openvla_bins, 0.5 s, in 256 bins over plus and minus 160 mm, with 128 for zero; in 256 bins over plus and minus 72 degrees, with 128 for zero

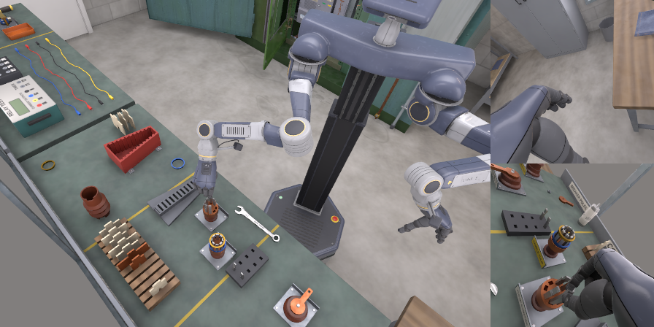R -126 111 1070, -7 67 74, -6 73 -68, 0, tips 15 39 124, 16 55 125, 6 45 63, -10 43 56, -22 42 51. L 533 215 896, -15 67 72, -97 -23 1, 96, tips 15 12 123, 21 -106 124, 4 -106 125, -13 -107 122, -28 -104 102. Base. Camera 1051, 6 -62 -78

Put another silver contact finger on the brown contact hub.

127 130 129 128 128 128 0 128 128 128 128 128 128 128 128 128 128 128 128 128 128 128 128 128 128 128 128 128 255 128 128 128 128 128 128 128 128 128 128 128 128 128 128 128 128 128 128
